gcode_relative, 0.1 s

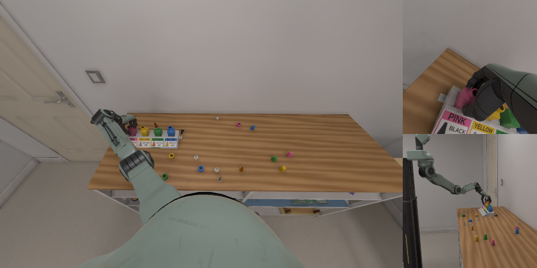R 666 529 79, 1 0 -100, 100 -9 1, 37, tips 16 27 148, 31 82 149, 9 84 150, -13 52 67. Base. Head 5 50. Camera 105 6 759, 64 5 -77, 8 -100 0

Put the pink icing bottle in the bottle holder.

G91 G1 X0.7 Y0.0 Z-4.0 A0.2 B0.2 C-0.6 S22.5
